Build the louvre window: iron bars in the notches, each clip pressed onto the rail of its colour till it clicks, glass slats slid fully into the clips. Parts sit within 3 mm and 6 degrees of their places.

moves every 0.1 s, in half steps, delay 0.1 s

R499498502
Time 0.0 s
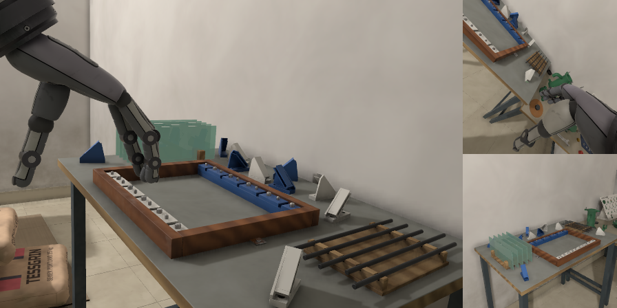C513 R466524334500600500587500549081t513490603i518589604m503590605r489590602e396431344

hold
Ri501500500r500491501
Rm501500500r500464495
Ri502500500m502500500r502446473
Rr502457456
Rr502480460
hold
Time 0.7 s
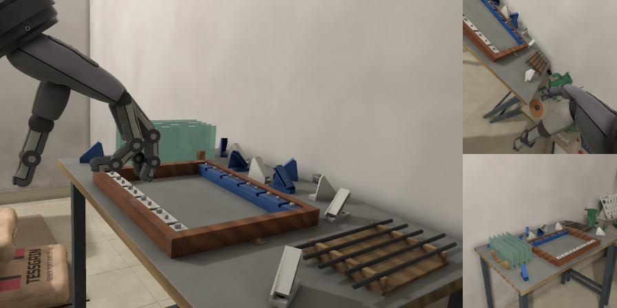C513 R466524334500600500587500549081t513490603i520589604m505590605r491534569e396431344

hold
Rr500500498
R499500502r500500499
R502504504500504500500
R508512509500510500500e505504494
R517520514498516499500e509508489
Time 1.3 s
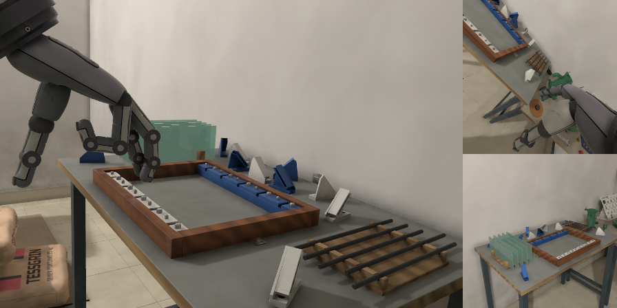C513 R466524334500600500588500548081t513489603i520589604m505590605r491534556e397431343

R525528520497524500500e513510484
R530532527498532499500e517514483
R532536534500540500500e519518479
R531538538500546500500e522520476
R530536539501552498500e523524472
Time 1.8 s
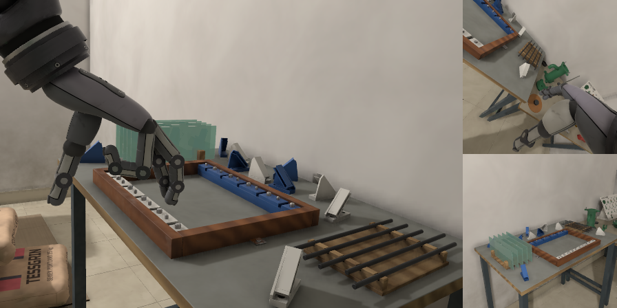C513 R472530339500600499595500530081t513489603i520589604m505590605r491534556e399434341

R526530541501556498500e522526469
R519524543501560498500
R512514543501564498500e522528466
R503504538503568497500e522530466
R494494533504568498500e519528467
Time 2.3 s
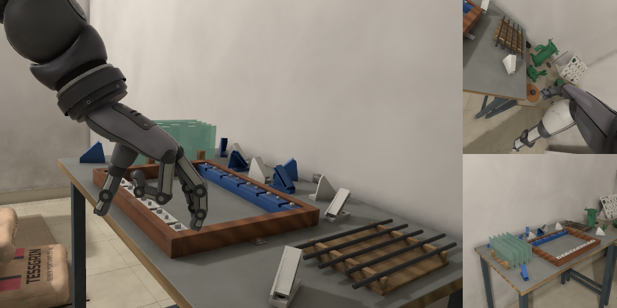C513 R477537348500600501599500487081t513489603i520589604m505590605r491534556e404440335

R485486529503566500500e517528470
R477480522500562500500e515528471
R472474516499558502500e511528473
R470470512499554502500e510526475
R469468506497548503500e508522478
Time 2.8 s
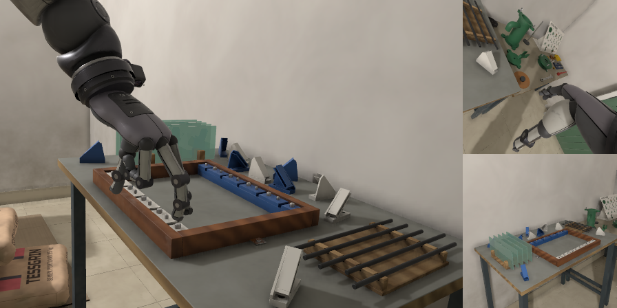C513 R475535354501600502581500441081t513489603i520589604m505590605r491534556e408446328

R471470505496540502500e508518481
R473474501496532502500e505514484
R479478501499524502500e504512488
R487486500499514502500e501508493
R492492501e500504497
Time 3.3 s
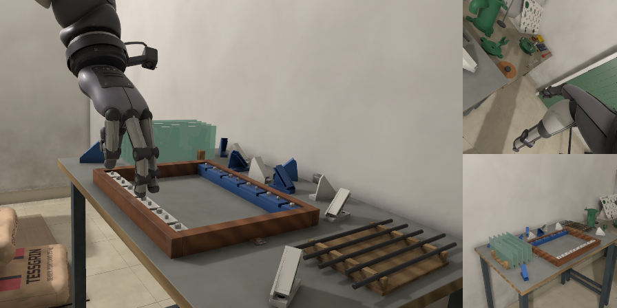C513 R469529355500600500559500419081t513489603i520589604m505590605r491534556e409449324

R496496502500502500500e501502498
hold
hold
hold
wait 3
R496498502
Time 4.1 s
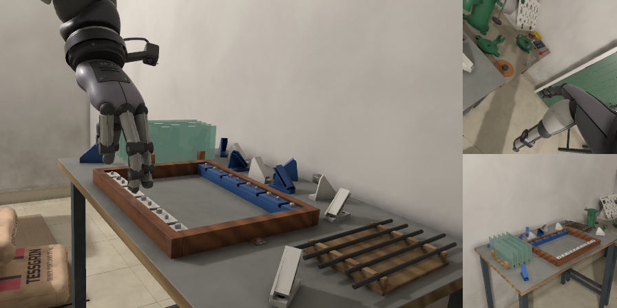C513 R468528355500600500557500418081t513489603i520589604m505590605r491534556e409450323

hold
hold
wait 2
B504496506
B512489516
B522480528
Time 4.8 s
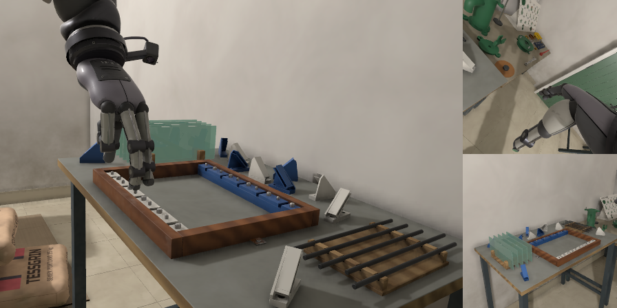C513 R469527356500600500558500419081t513489603i520589604m505590605r491534556e410450324

B531473539
B538467549
B544463556
B548461560
B549460562
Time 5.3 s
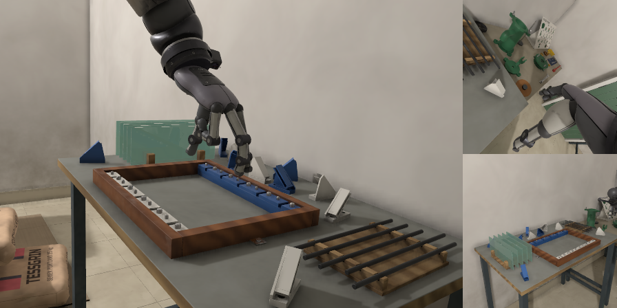C513 R496528378500600501571500430081t513489603i520589604m505590605r491534556e440450334

B548460561
B545462558
B540466552
B534471544
B526478534
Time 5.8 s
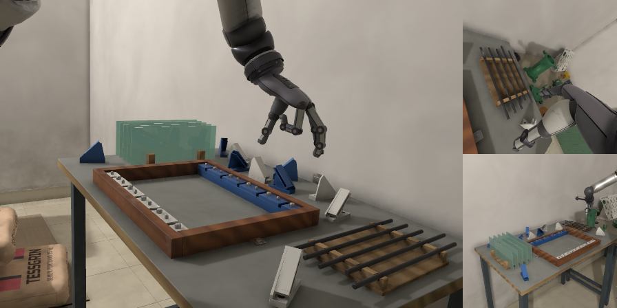C513 R523528412500600500585500447081t513489603i520589604m505590605r491534556e479450358

B517485522
B507493510
hold
hold
hold
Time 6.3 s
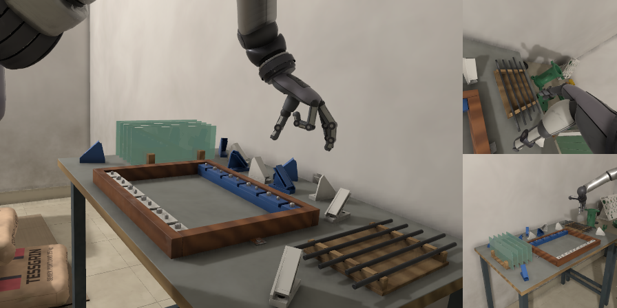C513 R528527421500600500588500452081t513489603i520589604m505590605r491534556e490450367

hold
hold
hold
hold
R511506506500502500500t500502501i500496501m500498500
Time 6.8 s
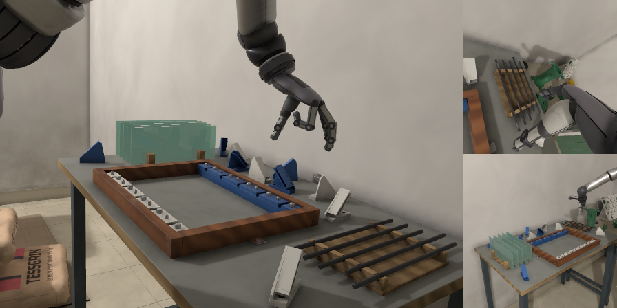C513 R528528421500600500588500452081t513489603i520589604m505590605r491534556e490450367

R528518507500506500500t500511501i500487501m500489500
R555532496500514500500t500511501i500486501m500488500
R574544478500522500500t500513500i500489500m500488500
R587550459500526500500t500511500i500490500m500488500e524546514
R593554449498528499500t500513500i500489500m500488500e525552510
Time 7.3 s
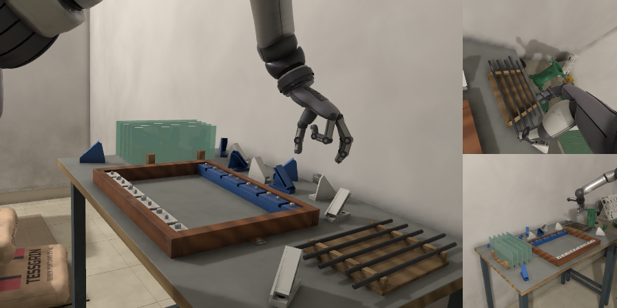C513 R539534420499600500583501444059t513503604i520574606m505576605r491534556e492453371

R595554446500530497500t500514500i500489500m500488500
R594554447500530497500t500512500i500488500m500488500
R591554450501528498500t500510500i500494500m500488500
R586552451501526498500t500505500i500494500m500495500
R576548456501524498500t500503500i500496500m500496500
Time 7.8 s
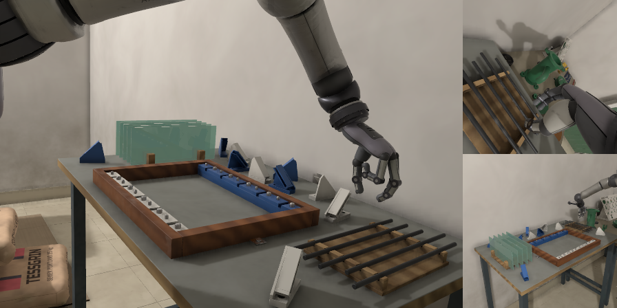C513 R560547408499600500568501427025t513520605i520558606m505557606r491534556e497466375

R566544463498520499500t500499500i500498500m500499500
R551540472498516499500t501510497i499494498m500493498r500500499
R536536480500510497500t500503500i500499500m500499500
R520528488501506498500t500508498i500496499m500496499
R508520493t501514495i499493498m500493497r500500498
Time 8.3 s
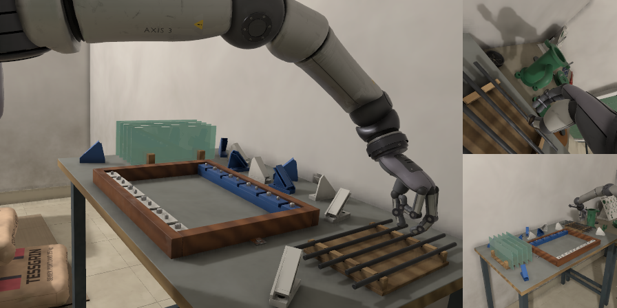C513 R573557401500600500558500418015t513526604i519553605m505553605r491534555e499481383

Rt500498501i500502500m500502500r500500501
R497502500r500500501
Rt499490503
Rm500502501
hold
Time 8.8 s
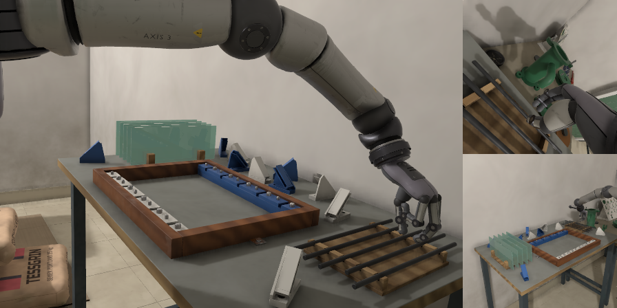C513 R573559400500600500557500418017t513525604i520554605m505555605r491534555e499485384

hold
hold
R502518494498502499500
R506538487
R504552488
R503550493
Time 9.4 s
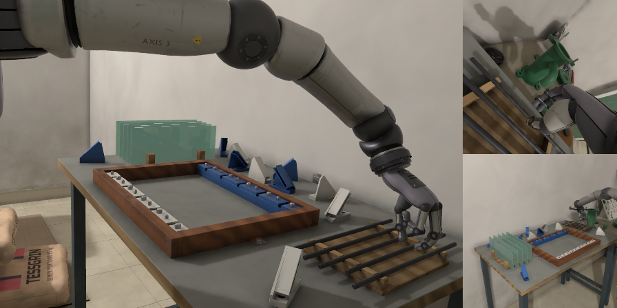C513 R574563399500600500557500417018t513524604i520555605m505555605r491534556e499488385

R500540497
R498526499
R497514500
hold
hold
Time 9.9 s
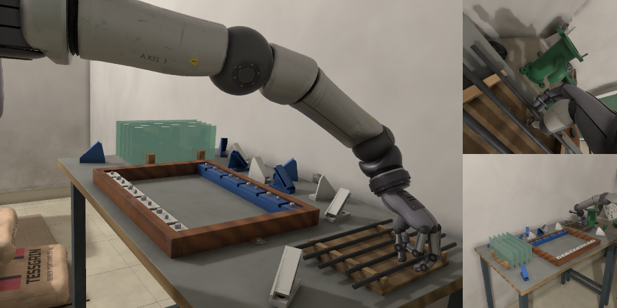C513 R575571399500600500557500418018t513524604i520555605m505555605r491534556e497497388

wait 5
Rt500504500i500497500m500496500
Rt500505500i500496500m500495500
Ri500496500m500495500
Rt500504500i500496500m500495500
Rt500504500i500496500m500495500
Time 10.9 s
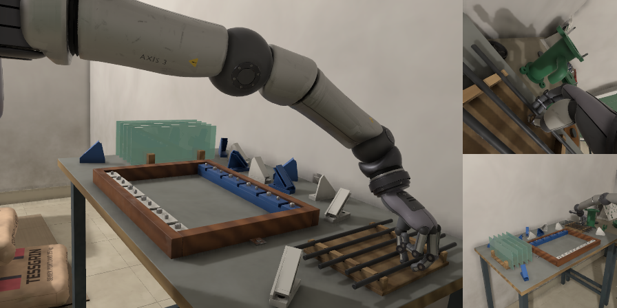C513 R575571399500600500557500418010t513528604i520551605m505550605r491534556e497497388

Rt500504500i500495500m500497500
Rt500504500i500495500m500500499
Rt500501500i500499500m500498499
Rt500506498i499498499m500495498r500500499
Rt501507497i499497498m500494498r500500497
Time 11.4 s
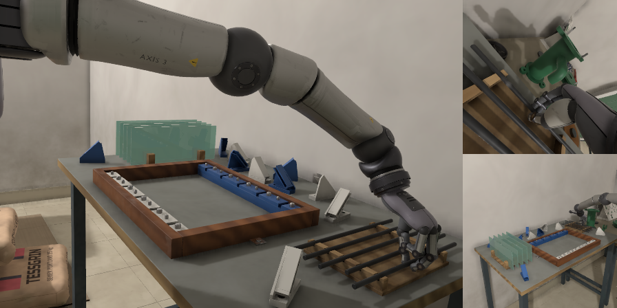C513 R575571399500600500557500418005t513531605i520548606m506548606r491534555e497497388

R497494500t501508497i499496498m499494498
R497480500m499494498
R498468499r500500498
R497470497r500500498
hold
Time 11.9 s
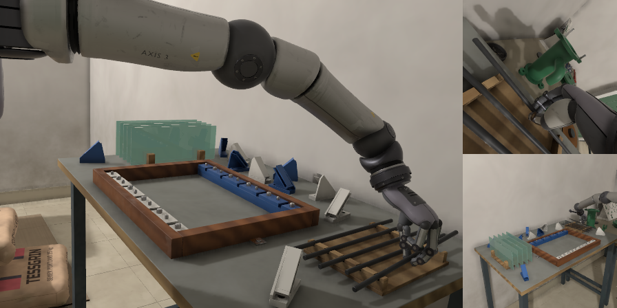C513 R575568399500600500557500418003t513531604i519547605m505547606r491534552e498495387

Rr500500498
hold
R497496500
Rt500508498m500496498r500501499
hold
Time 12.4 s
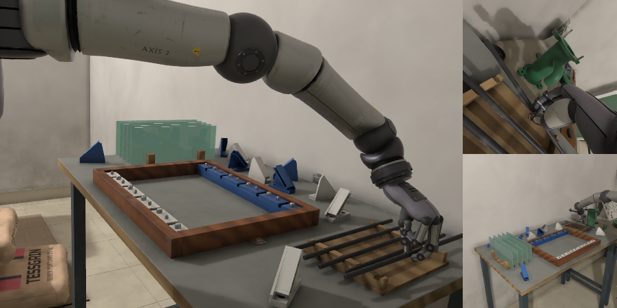C513 R575567399500600500557500418003t513531604i519548605m505546606r491534550e498493386

R497494500
hold
Rt499508497r500501499
hold
hold
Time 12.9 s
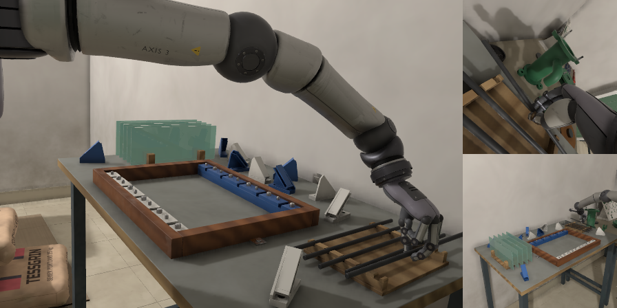C513 R575566399500600500557500418003t513531605i519548605m505547606r491535549e498492386

R490474502e505472484
R478454508e507444475
R447446524e507418469
R416456540
R393474553500502500500
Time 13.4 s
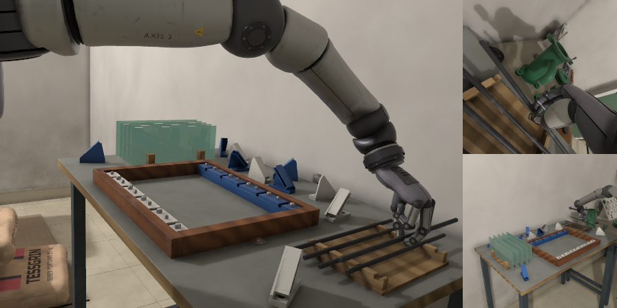C513 R567559403500600500557500418003t513531604i519548605m505547606r491536548e499480382

R385486556
R381496558e488456508
R381498558
R381500558
R380498560
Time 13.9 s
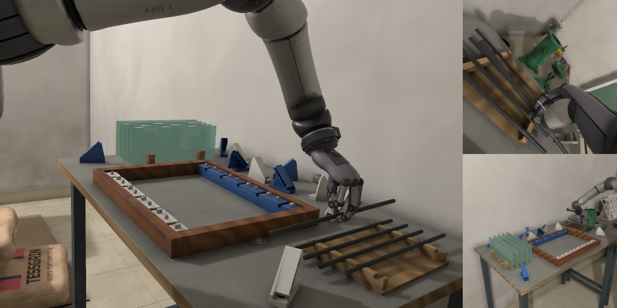C513 R542558416501600500556499417003t513531604i519548605m505547606r491536548e496469384

R380500560502502501500e482480535
R381500558e481486539
R382500557e478490546
R386500555e474492551
R395502551e475498550
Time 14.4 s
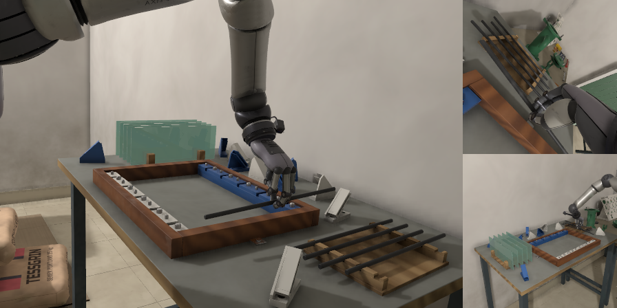C513 R519558428501600500555500417003t513531604i519548605m505547606r491536548e492465391

R408506544500502500500e476502545
R426512535e480508541
R445516527
R463518517
R481516508
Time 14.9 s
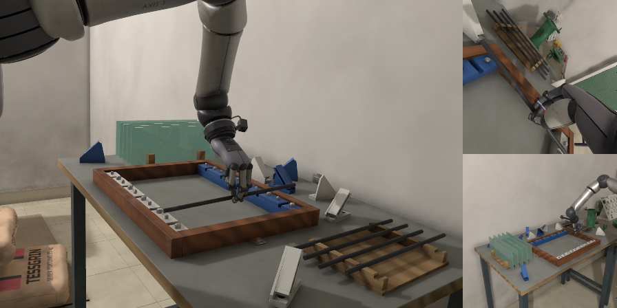C513 R502561437501600500554500416003t513531604i519548605m505547606r491536548e487466401

R492510504
hold
hold
R498498499
hold
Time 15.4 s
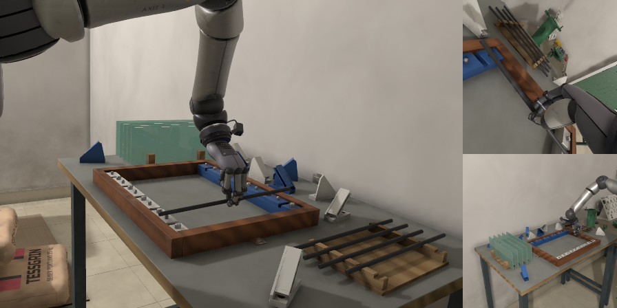C513 R500563437500600500554500416003t513531604i519548605m505547606r491536548e487468404

R498498499
hold
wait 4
R498500499
hold
hold
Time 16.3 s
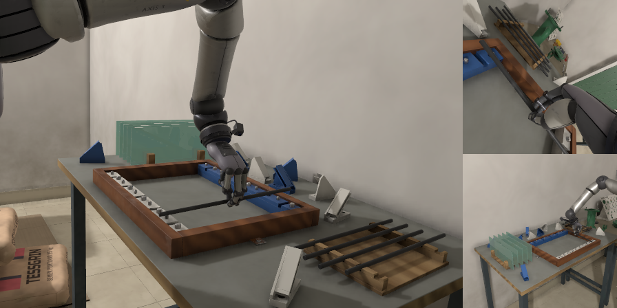C513 R500563437500600500554500416003t513531604i519548605m505547606r491536548e487468404

hold
R500500497495496506500
R504504495493492512500
R505508494490490515500
R505512494490492515500
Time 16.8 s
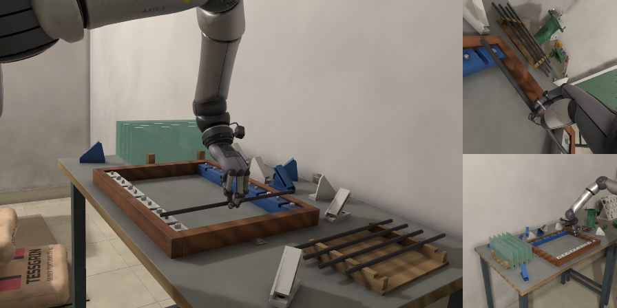C513 R501564437496600497557500418003t513531604i519548605m505547606r491536548e487468403

R505514497491494511500
R503514500494498508500
R503510503
R503506505500500500500
R502506504504500495500
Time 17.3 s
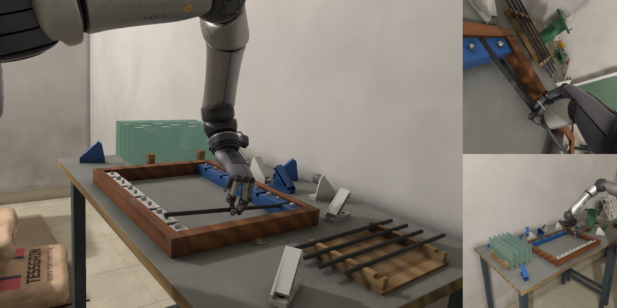C513 R502568436489599492559500419003t513531604i519548605m505547606r491536548e488472404

R499508502506500492500
R497508500506500492500t501507498m500495497
R498506499503498493500
R498502499
R497500500501500498500
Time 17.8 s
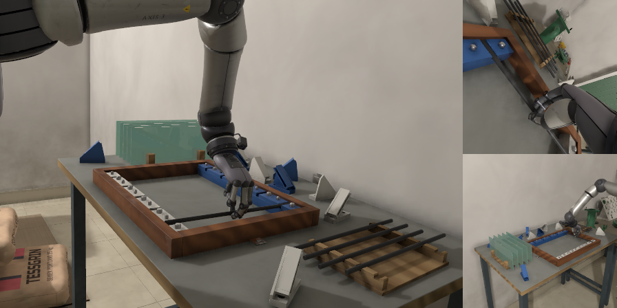C513 R503570436493600495560500420003t513531604i519547605m506546605r491536548e487473405

hold
hold
hold
hold
R498498499i500498500m499498500
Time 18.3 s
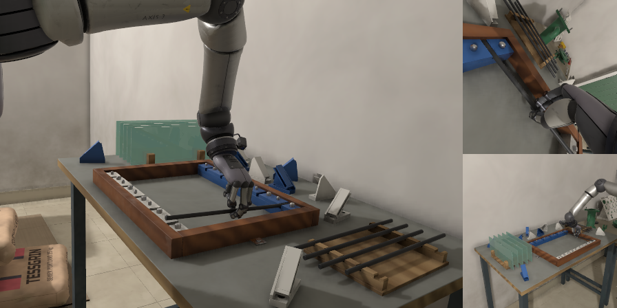C513 R503570437494600496560500420000t513535604i519546604m506544604r491536548e487472405

hold
hold
Rt500503499
Rt500501500i500499500m500500499
Rt500499500i500501500m500501500
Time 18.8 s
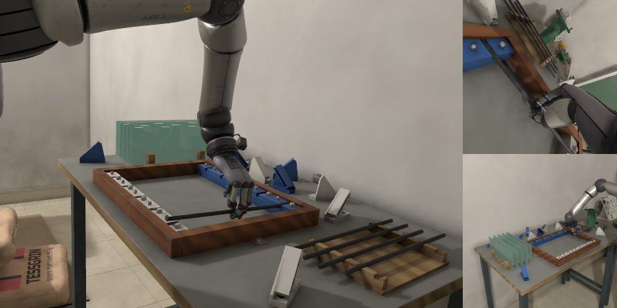C513 R503570436494600496560500420000t513535604i520546605m505544605r491536548e487472405

Rt500498500i500502500m500503500
Rt500497500i500504500m500504500
Rt500495500i500505500m500505500
Rt500492500i500506500m501508500r500499503
Rt500491500i500505500m501508500r500498505
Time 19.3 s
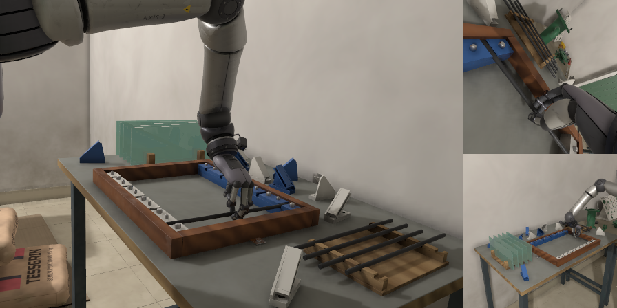C513 R503570436494600496560500420008t513530604i520550605m505550605r491536548e487472405

Rt500495500m500505500r500498505
Rm500501500r500499504
R497496500r500500503
R499480502e503490490
R499462502e504482485
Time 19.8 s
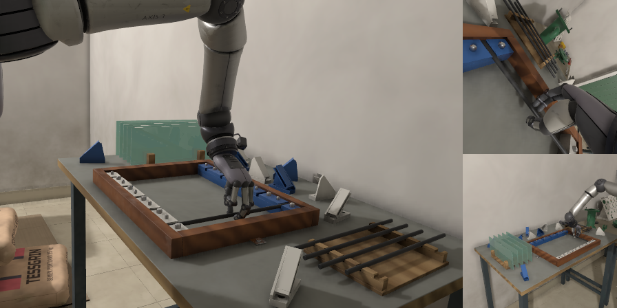C513 R503569436494600496560500420018t513524604i520554605m505555605r491534555e487472405

R502452501
R500452500
R499462502
R499472502
hold
